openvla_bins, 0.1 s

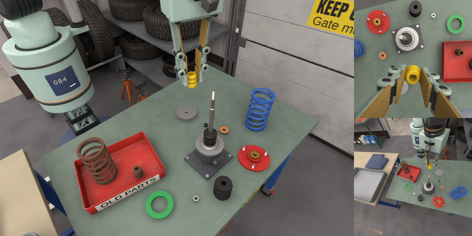R 41 -121 583, 6 70 71, -94 28 -19, 31. Camera 665, -6 -70 -71

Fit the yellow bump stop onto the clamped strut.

137 128 113 128 128 128 39
